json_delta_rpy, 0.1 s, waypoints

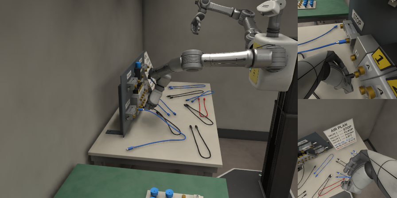R 463 -497 505, -13 74 -66, 60 -47 -64, 24, tips 15 30 134, 25 71 135, 6 70 135, -11 71 131. L 759 32 80, 50 -36 -79, 1 -91 42, 0, tips 18 -40 122, 19 -62 123, 7 -49 68, -11 -46 60. Base. Camera 471 1555 759, 16 -91 -37, -99 -17 0

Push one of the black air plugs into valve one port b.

{"right": {"position": {"x": 1.1, "y": 0.0, "z": -0.4}, "rotation": {"roll": -0.3, "pitch": 0.2, "yaw": 0.4}, "thumb": {"thumb_x": 0.1, "thumb_y": -0.6, "thumb_z": -0.8}, "index": {"index_x": 0.1, "index_y": 0.2, "index_z": 0.0}, "middle": {"middle_x": 0.0, "middle_y": 0.6, "middle_z": 0.2}, "ring": {"ring_x": 0.0, "ring_y": -0.1, "ring_z": 0.0}}, "left": {"position": {"x": 8.0, "y": 1.2, "z": 1.1}, "rotation": {"roll": 0.6, "pitch": -0.3, "yaw": -0.5}, "thumb": {"thumb_x": 3.0, "thumb_y": -29.1, "thumb_z": -15.9}, "index": {"index_x": 6.2, "index_y": 25.9, "index_z": -16.4}, "ring": {"ring_x": 0.0, "ring_y": 0.4, "ring_z": 0.7}}, "base": {"forward": 0.1, "left": 0.9, "turn_left": 0.0}}
